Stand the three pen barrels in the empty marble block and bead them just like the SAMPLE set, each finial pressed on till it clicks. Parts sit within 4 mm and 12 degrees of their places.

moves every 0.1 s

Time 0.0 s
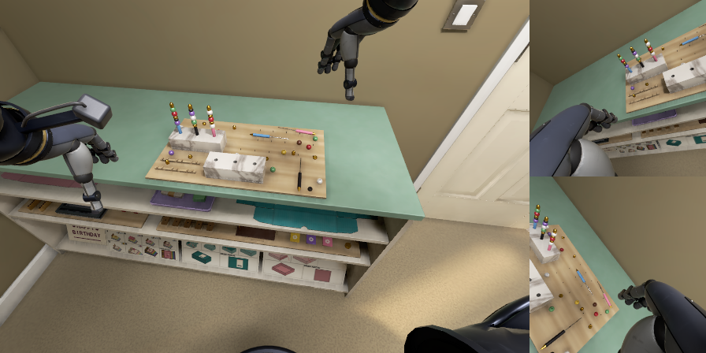C547 R536556367500600500475500597096t515488623i521606624m504606625r487607622l472604602e601500289 L431577319500600500525500403096t515512623i521394624m504394625r487393622l472396602e378575267 E485547

hold
R500497500 L500497500
R500491500e500491500 L500491500e500491500
R500483500e500482500 L500483500e500482500
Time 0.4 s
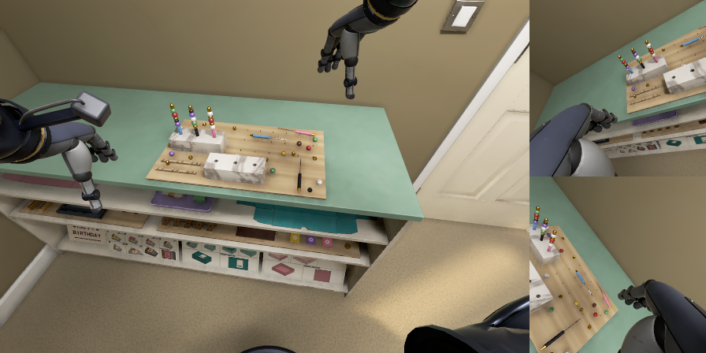C547 R536555367500600500475500597096t515488623i521606624m504606625r487607622l472604602e601501289 L431577319500600500525500403096t515512623i521394624m504394625r487393622l472396602e378576267 E485547

R500476499e500478500 L500476499e500477501
R500474499e500478499 L500474499e501477502
R500476500e500478499 L500476500e501478501
R500479500e500479500 L500479500e500479500
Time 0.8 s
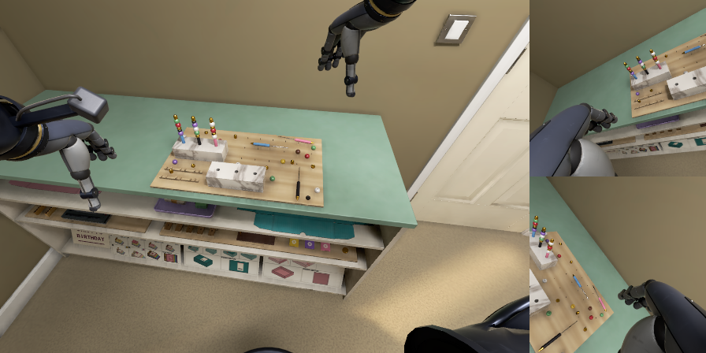C547 R536554367500600500475500597096t515488623i521606624m504606625r487607622l472604602e601501289 L431575319500600500525500403096t515512623i521394624m504394625r487393622l472396602e378576268 E485547

R500480500e500480500 L500481500e500479500
R500482500e500481500 L500483500e499481499
R500488500e500483501 L500488500e499486497
hold
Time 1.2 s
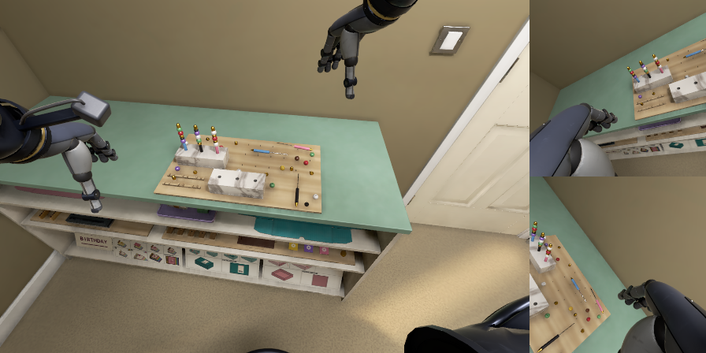C547 R536555367500600500475500597096t515488623i521606624m504606625r487607622l472604602e601501289 L431577320500600500525500403096t515512623i521394624m504394625r487393622l472396602e378576267 E485547

L500500500
hold
hold
hold
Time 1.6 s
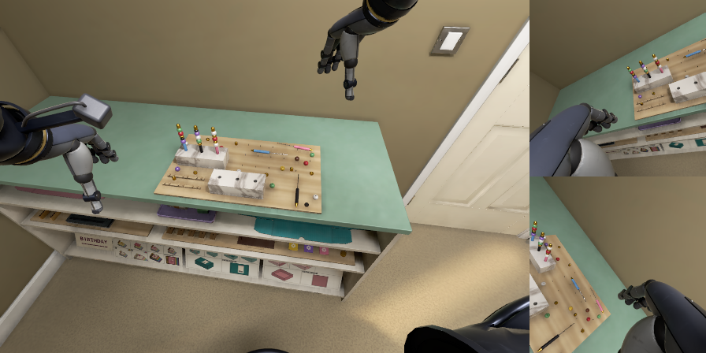C547 R536556367500600500475500597096t515488623i521606624m504606625r487607622l472604602e601500289 L431577319500600500525500403096t515512623i521394624m504394625r487393622l472396602e378575267 E485547

B502500502
B510500510
B522500523
L498502503 B534501536
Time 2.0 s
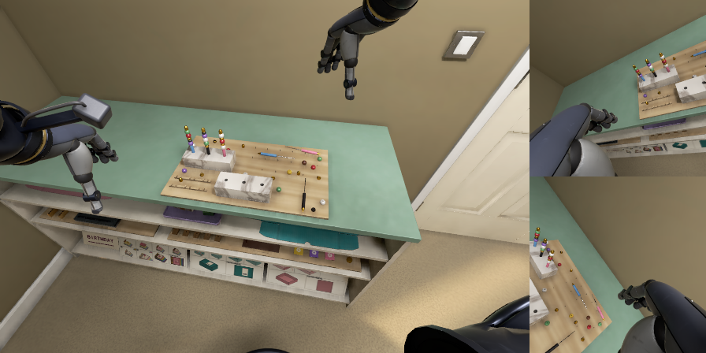C547 R535555367500600501475499597096t515488623i521606624m504606625r487607622l472604602e600500291 L431576320500600500525501403096t515512623i521394624m504394625r487393622l472396602e377575269 E485547

R496503506 L496503505 B544502547
B553503555
B560503560
R498500500 L499500499 B563504563
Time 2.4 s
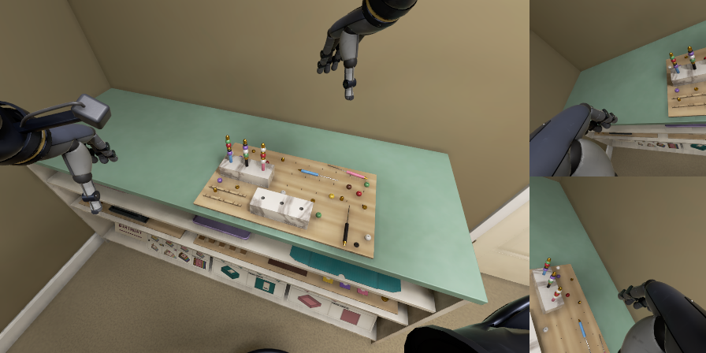C547 R535556367500600500475500597096t515488623i521606624m504606625r487607622l472604602e603500283 L431577319500600500525500403096t515512623i521394624m504394625r487393622l472396602e379575266 E485547

B564504566
B563504564
B560503560
B554503554
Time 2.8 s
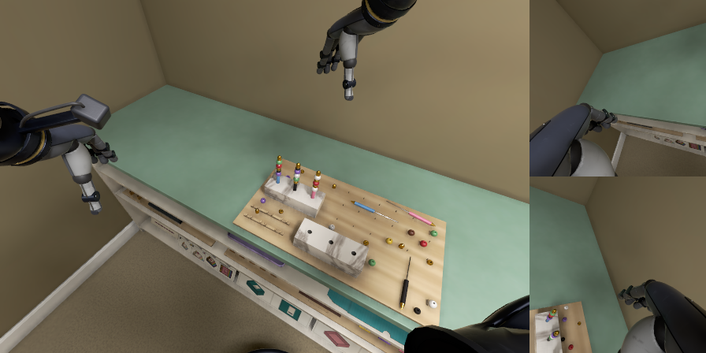C547 R535556367500600500475500597096t515488623i521606624m504606625r487607622l472604602e601500288 L431577319500600500525500403096t515512623i521394624m504394625r487393622l472396602e378575266 E485547

L500499498 B546502547
B535502536
B524501524
B512501511
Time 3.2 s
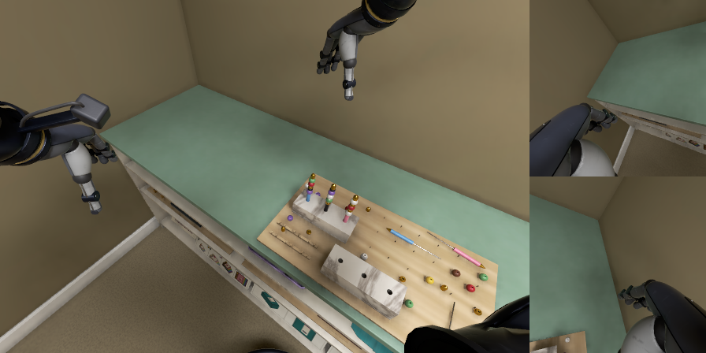C547 R535556367500600500475501597096t515488623i521606624m504606625r487607622l472604602e602500287 L431577319500600500525499403096t515512623i521394624m504394625r487393622l472396602e378575265 E485547

R504498496 L503498497 B503500499
B499500489
B499500478
R501500500 L501500501 B500500468
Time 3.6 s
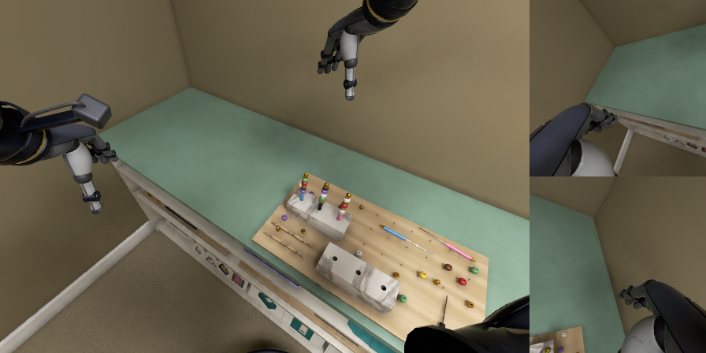C547 R536556367500600500475500597096t515488623i521606624m504606625r487607622l472604602e600500291 L431577320500600500525500403096t515512623i521394624m504394625r487393622l472396602e377575266 E485547

B500500459
L501500502 B500500450
R502500499 B500500442
B500500435
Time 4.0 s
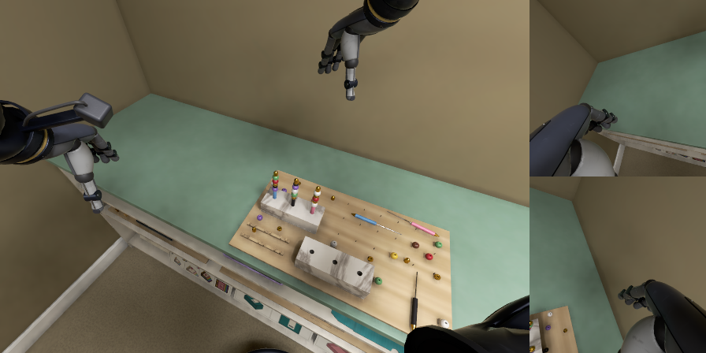C547 R536556367500600500475500597096t515488623i521606624m504606625r487607622l472604602e602500289 L431577320500600500525500403096t515512623i521394624m504394625r487393622l472396602e378575267 E485547

R502499499 B500500430
B500500425
R500500500 L500500500 B500500422
B500500420
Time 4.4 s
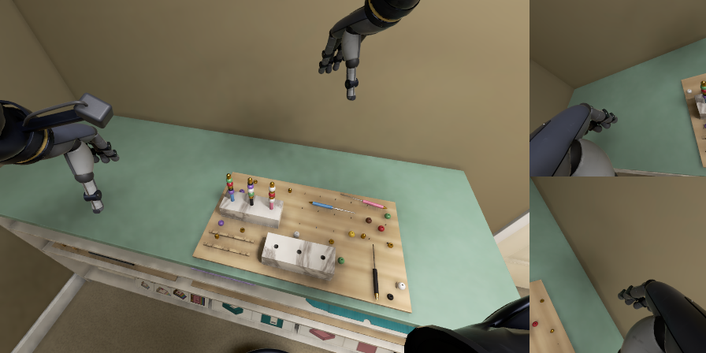C547 R536556367500600500475500597096t515488623i521606624m504606625r487607622l472604602e600500291 L431577320500600500525500403096t515512623i521394624m504394625r487393622l472396602e377575263 E485547

B500500420
B500500421
B500500424
B500500427
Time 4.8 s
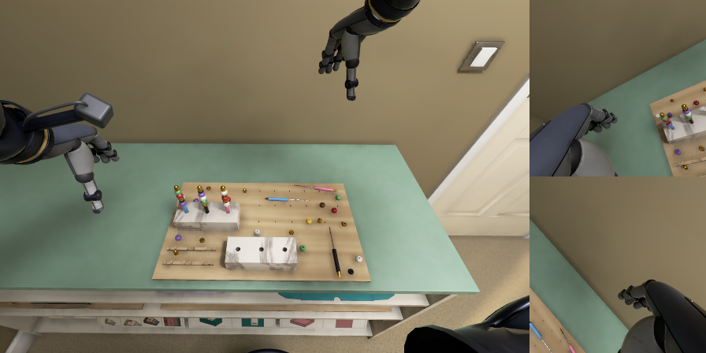C547 R536556367500600500475500597096t515488623i521606624m504606625r487607622l472604602e600500291 L431577320500600500525500403096t515512623i521394624m504394625r487393622l472396602e376575264 E485547

B500500432
B500500439
B500500447
B500501455
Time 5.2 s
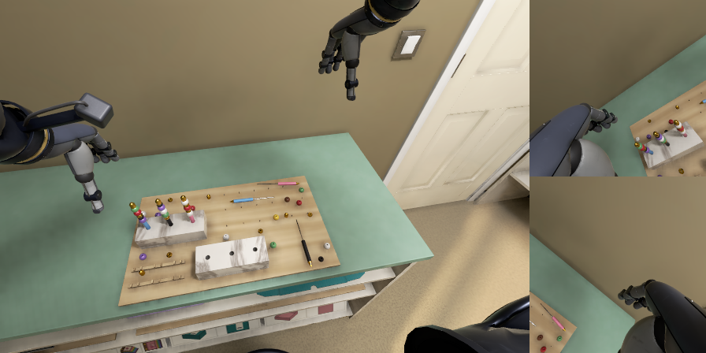C547 R536556367500600500475500597096t515488623i521606624m504606625r487607622l472604602e600500290 L431577320500600500525500403096t515512623i521394624m504394625r487393622l472396602e377575265 E485547

R498499500 B500501464
B500501474
R498500500 L499500499 B500501484
R498500500 L498500499
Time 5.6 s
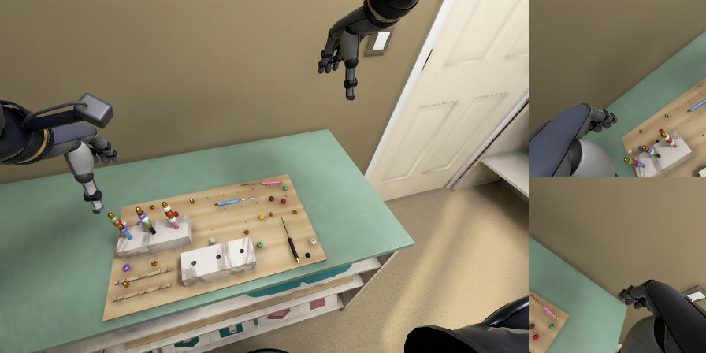C547 R536556367500600500475500597096t515488623i521606624m504606625r487607622l472604602e601500289 L431577319500600500525500403096t515512623i521394624m504394625r487393622l472396602e378575267 E485547

hold
hold
hold
hold
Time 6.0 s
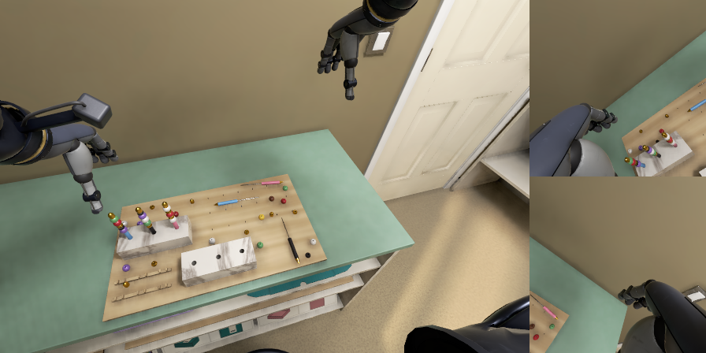C547 R536556367500600500475500597096t515488623i521606624m504606625r487607622l472604602e601500289 L431577319500600500525500403096t515512623i521394624m504394625r487393622l472396602e378575267 E485547

B500500500
E510506
E534519
E563535
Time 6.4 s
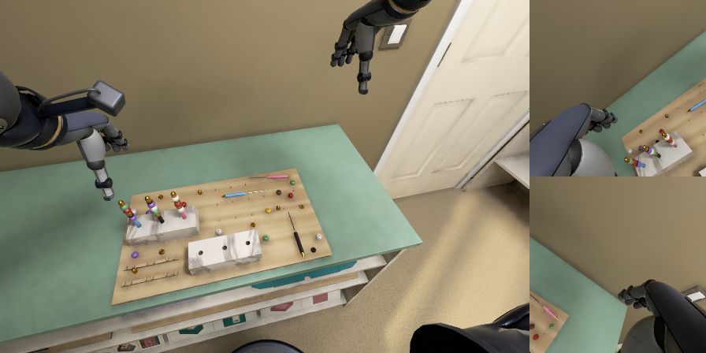C549 R546555365500600500482500598096t515488623i521606624m504606625r487607622l472604602e605499282 L438576325500600500518500402096t515512623i521394624m504394625r487393622l472396602e381574277 E490550

E581545
E578543
E554530
hold
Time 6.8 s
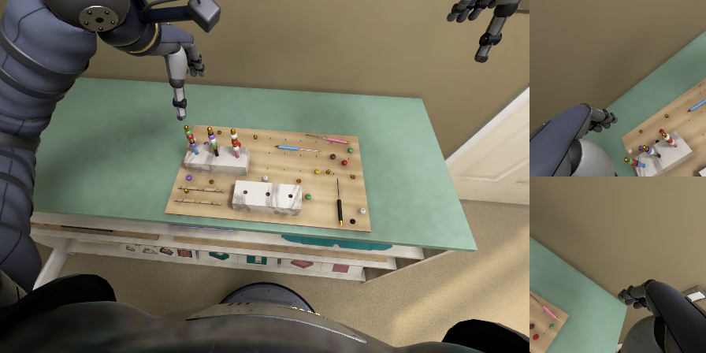C558 R581552348500600500511500599096t515488623i521606624m504606625r487607622l472604602e615497252 L466574341500600500489500401096t515512623i521394624m504394625r487393622l472396602e398572310 E506559

hold
hold
hold
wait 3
R502500499
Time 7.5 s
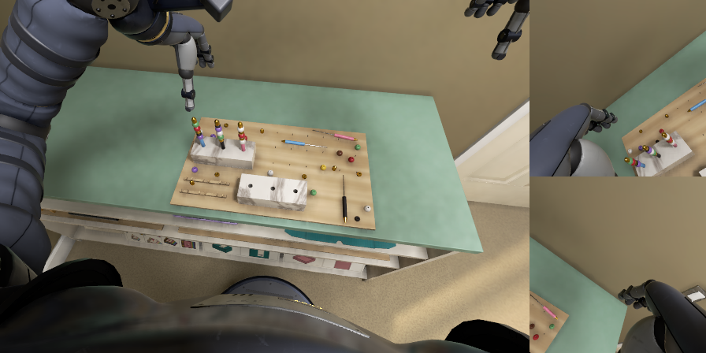C560 R585552345500600500514500599096t515488623i521606624m504606625r487607622l472604602e616496248 L470573342500600500486500401096t515512623i521394624m504394625r487393622l472396602e401571314 E508560

R507499497500501500500
R515498494501502500500
R523498490501503500500
R530500486501504500500
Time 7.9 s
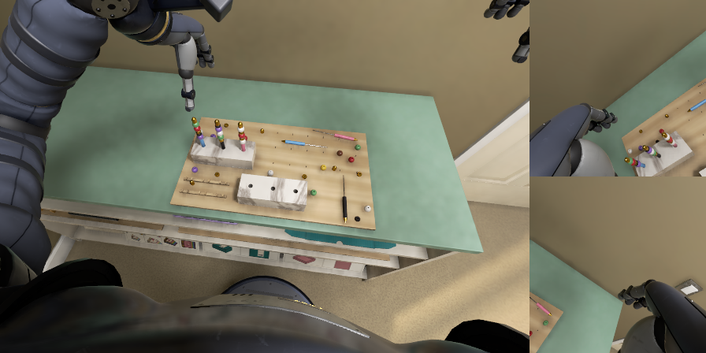C560 R593551342500600501518499598096t515488623i521606624m504606625r487607622l472604602e619499243 L470573342500600500486500401096t515512623i521394624m504394625r487393622l472396602e401571314 E508560

R536502483500505500500
R539504480500505501500
R540508478500504501500
R538514475499504502500
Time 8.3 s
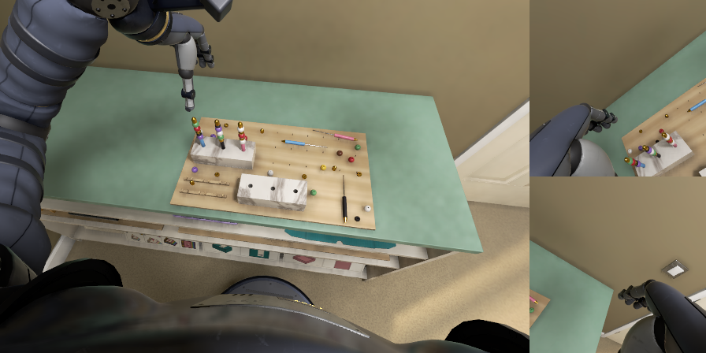C560 R610554333498600502525499597096t515488623i521606624m504606625r487607622l472604602e627508233 L470573342500600500486500401096t515512623i521394624m504394625r487393622l472396602e401571314 E508560

R534520475499503503500
R528525477499501504500
R520531480498499504500
R511535484497497505500
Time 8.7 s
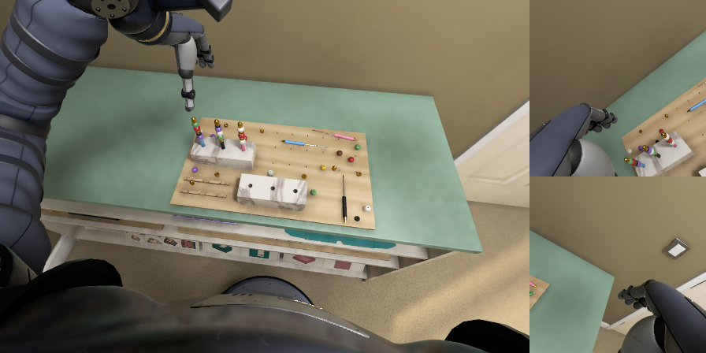C560 R620566324492600500525502597096t515488623i521606624m504606625r487607622l472604602e635528223 L470573342500600500486500401096t515512623i521394624m504394625r487393622l472396602e401572314 E508560

R500537490497494505500
R489537496498492505500e509556506
R479535502499489504500e505556514
R470531507499487504500e500555522
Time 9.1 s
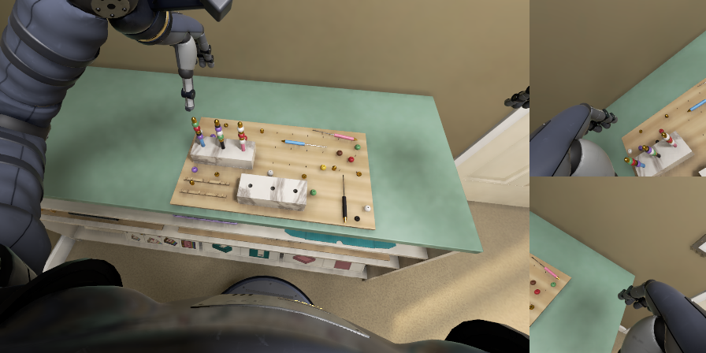C560 R614581323485599496511506599096t515488623i521606624m504606625r487607622l472604602e639552225 L470573342500600500486500401096t515512623i521394624m504394625r487393622l472396602e401572314 E508560

R464527511499485503500
R458521514501483501500
R454515515502483500500
R452509515502483499500
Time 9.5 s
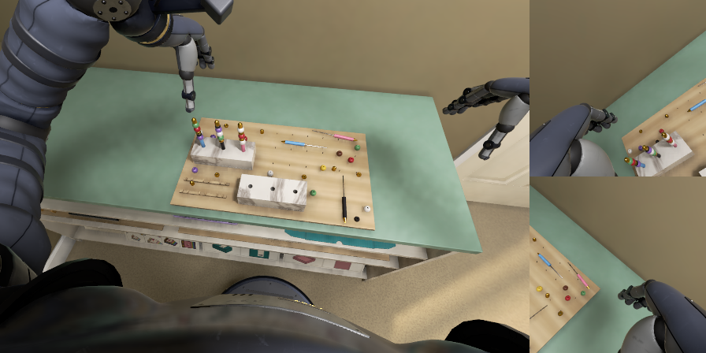C560 R598590328484598493490505599096t515488623i521606624m504606625r487607622l472604602e636572238 L470574342500600500486500401096t515512623i521394624m504394625r487393622l472396602e401572314 E508560

R453504514503484498500
R456500513503485498500
R460498510503486497500
R465497508503487497500
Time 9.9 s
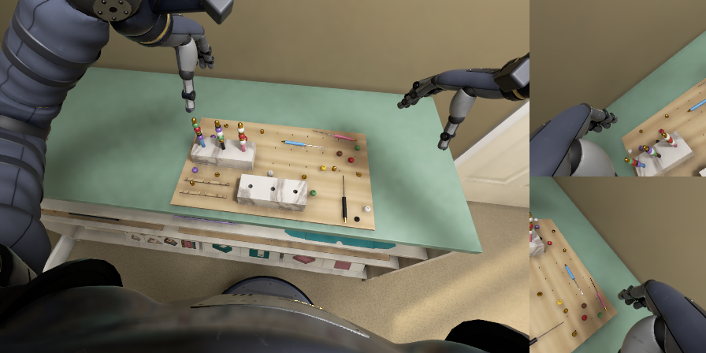C560 R577590334490599494465502594096t515488623i521606624m504606625r487607622l472604602e630581254 L470574342500600500486500401096t515512623i521394624m504394625r487393622l472396602e401572314 E508560

R472496506503490497500
R479496504503493498500
R486497502502495499500
R492499501501497500500
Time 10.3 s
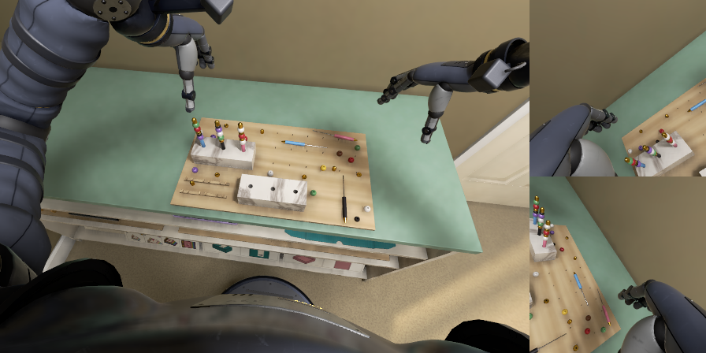C560 R569589336494600497455500589096t515488623i521606624m504606625r487607622l472604602e626583263 L470574342500600500486500401096t515512623i521394624m504394625r487393622l472396602e401572314 E508560

hold
hold
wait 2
Li499500500m500513500r500505501
Li497500500m500539491r500528499l501515506
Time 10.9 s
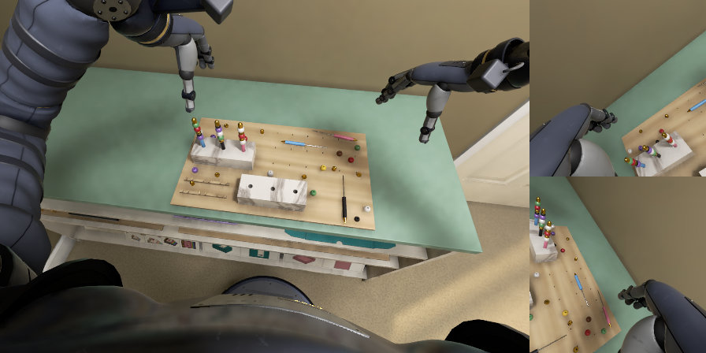C560 R569589336494600497455500589096t515488623i521606624m504606625r487607622l472604602e626583263 L470574342500600500486500401096t515512623i521394624m504394625r487393622l472396602e401572314 E508560

Li495500500m501556468r501559478l505546502
Li495500500m502544454r502557452l507562477
Lm502520462r503531449l505544453
Ll502515461
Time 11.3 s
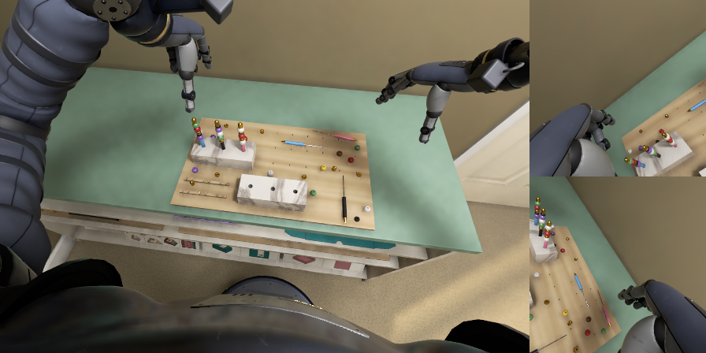C560 R569589336493600497455500589096t515488623i521606624m504606625r487607622l472604602e626583263 L470574342500600500486500401072t515512623i515395624m506456580r490460577l478461580e401572314 E508560

Lm500501494l500500480
hold
Lm500500499r500500499l501500497
Ri499500500m500496500
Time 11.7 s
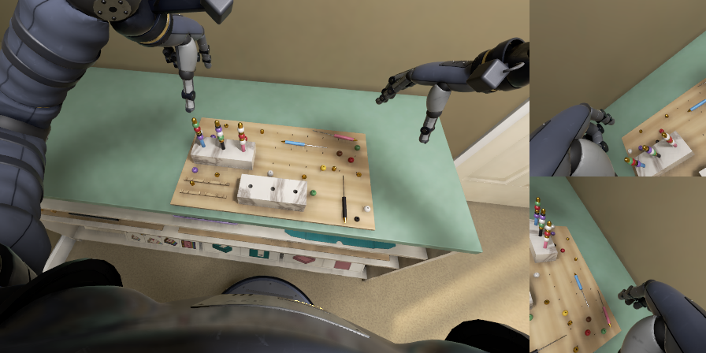C560 R569589336493600497455500589096t515488623i521606624m504606625r487607622l472604602e626583263 L470574342500600500486500401072t515512623i515395624m506456574r490460567l478461560e401572314 E508560

Ri497500500m500476497r500484501l500495502
Ri496500500m501450480r500456492l502471507
Ri496500500m502447456r502439465l506443491
Ri497500500m502468458r503455448l507443463
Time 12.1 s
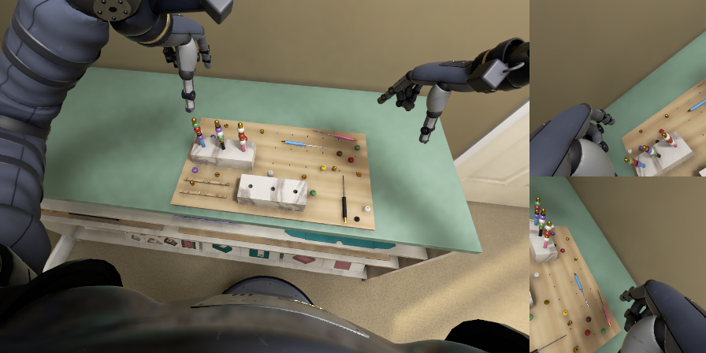C560 R569589336493600497455500589077t515488623i517605624m505554602r488558610l474569608e626583263 L470574342500600500486500401072t515512623i515395624m506456574r490460566l479461560e401572314 E508560

Rm501489476l504470455
Rl500494469
Rm500499495l500500491
Rr500501496l501500496
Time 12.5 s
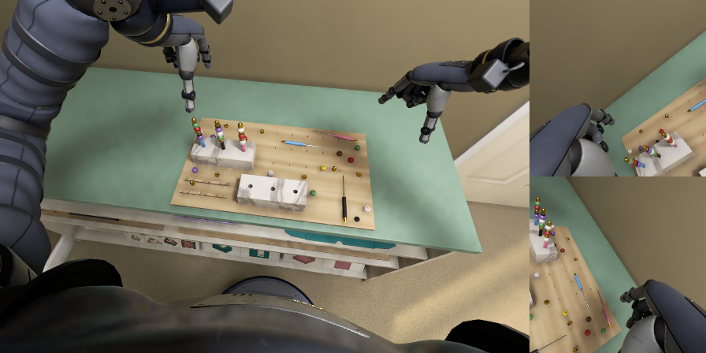C560 R569589336494600497455500589071t515488623i515604624m506544576r490540570l478538562e626583263 L470574342500600500486500401072t515512623i515395624m506456574r490460566l479461560e401572314 E508560

hold
Rr500500498
Rr500500499
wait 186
R499503498500498500500t500507501i500493501 Lt500493502i500513502
R498507497500496500500t500512501i500488501 Lt500488501i500518498
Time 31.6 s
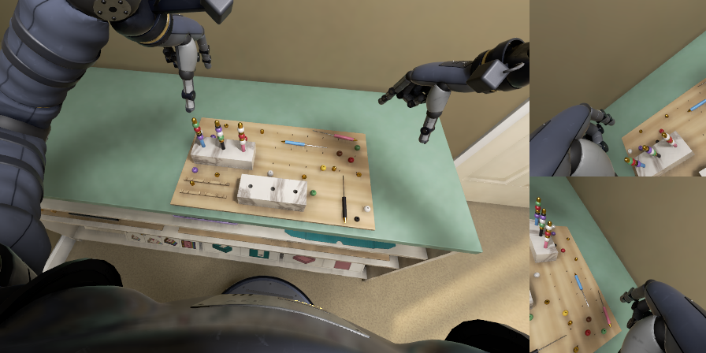C560 R569590335493600497454500589068t515490624i515601625m506544575r490540566l479539560e626583263 L470574342500600500486500401068t515511623i515398625m506456574r490460566l479461560e401572314 E508560

R498512496499495500500t500513501i500489500 Li500515496
R497516496499493500500t500511497i500493498 Lt500490499i500512486
R496519495499491501500t500511491i500491488 Lt500491494i501511485
R495521494499490501500t500513483i500488482 Lt500488487i501510489
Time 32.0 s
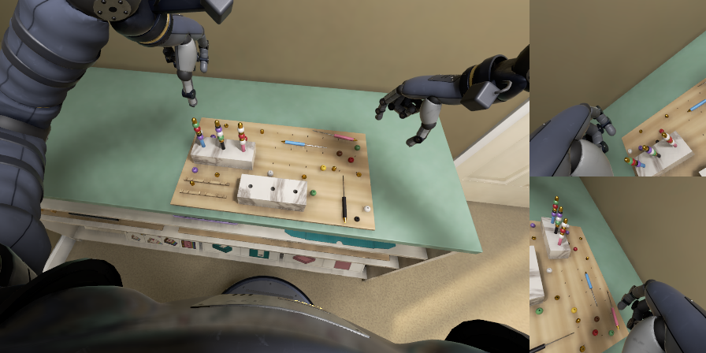C560 R567596333493600495445501583043t515507621i515586622m506544575r490540566l479539560e626586260 L470574342500600500486500401041t515495623i515421612m506456574r490460566l479461560e401572314 E508560

R495523493499489501500i501491485 Lt501489484i502509496
R494524493499489501500t501511491i501491493 Lt501489488i501506499
R494525493499489501500t501510497i501490499 Lt501489494i501505500
R494526493499488501500t501510499i501489500 Lt500490498i500504500
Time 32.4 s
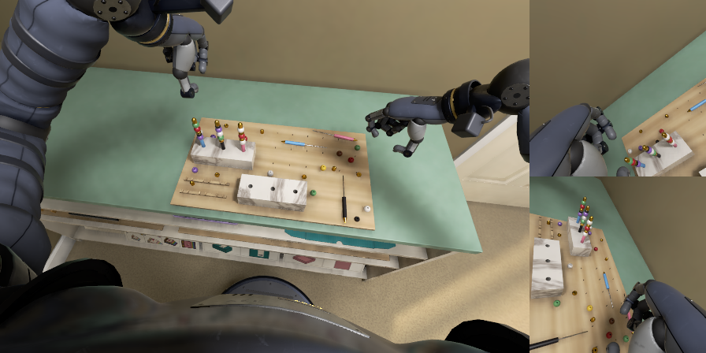C560 R565607330493599492432501573021t516521607i517572608m506544575r490540566l479539560e625589257 L470574342500600500486500401022t517480607i517430608m506456574r490460566l479461560e401572314 E508560

R494526493498488501500t501508500i501495500 Lt500497499
R494525493498488501500t500501500i500499499 Li500502500
R493525493499488501500t500500498i501494497m500500498r500500498l500501498 Lt500499500
R494525493499488501500t500500499i500498500m500500499r499500500l500501500 Lt500497500
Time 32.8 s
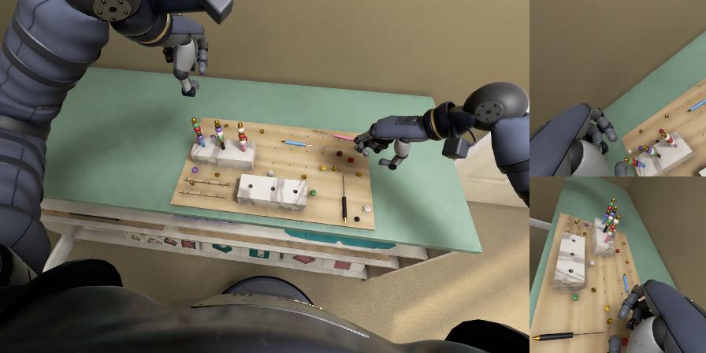C560 R562618327494599489420501560013t517527606i518565607m506543574r490540566l479539559e624593255 L470574342500600500486500401016t517476606i517433608m506456574r490460566l479461560e401572314 E508560

R494525492499488501500t501502500i500501501m500500501r500500501 Lt500501500i500501500
R494525493499488501500t501506499i501496499m500500499r500500499l500500499 Lt501498499i501504499m500500499r500500499l500500499
R494526493499488501500t500501501i500500501m500500501r501500500l500499500 Lt500499500i500501500m500501500l501500500
R494525493499488501500t500502499i500497499m500500499r500500499 Lt500496500i500503499m500500499r500500499l500500499
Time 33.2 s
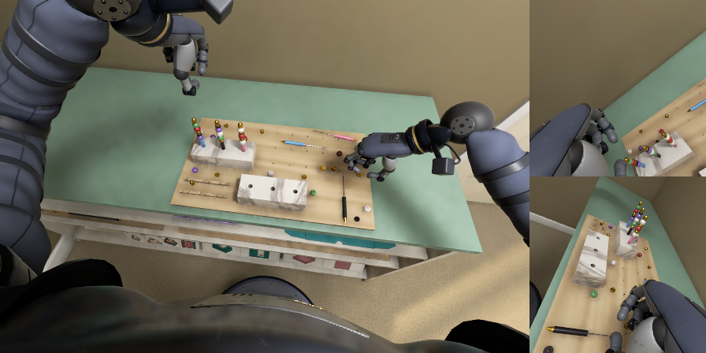C560 R560629324494599486410501544007t518531605i518562607m506543573r490540565l479539559e621597255 L470574342500600500486500401012t517474606i518435607m506457574r490460566l479461559e401572314 E508560

R494525492498488500500t500499501i499502501m500500501r500500501 Lt500499501i499498501m500500501r500500501l500500501
R494525492498488500500 Li500498500
R494524493499489501500
R494522494499490501500t500499500 Ll501500500
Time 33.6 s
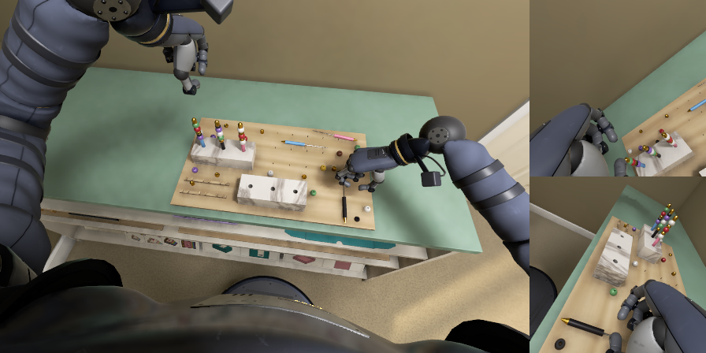C560 R557640321496598483404501527009t518530606i518564608m506543574r490540566l478539559e618601256 L470574342500600500486500401012t517472607i518434607m506457574r490460566l478461560e401572314 E508560

R495519495499491501500
R496516496499492500500
R497513496500494500500
R498509497500496500500
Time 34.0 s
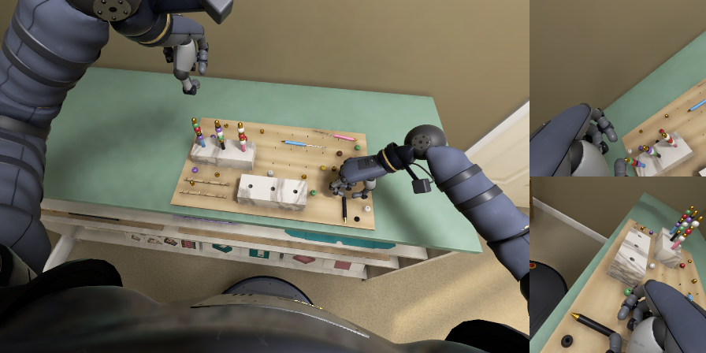C560 R555647319498598481401500515009t518529606i518564608m506543574r490540566l478539559e615604257 L470574342500600500486500401012t517473607i518434607m506457575r490460566l479461560e401572314 E508560

R499505498
hold
hold
hold
R500504500
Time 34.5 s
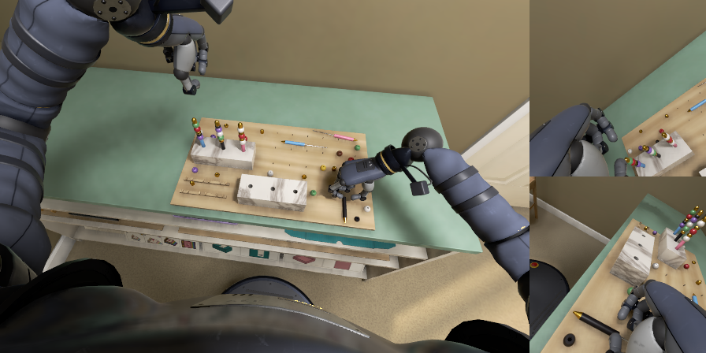C560 R555648318498598481401500514009t518529606i518564608m506543574r490540566l478539559e615604257 L470574342500600500486500401012t517473607i518434607m506457575r490460566l479461560e401572314 E508560

R500509501
R499511501
R499510500t500504500i501496500
R500509500t500505500i501495500
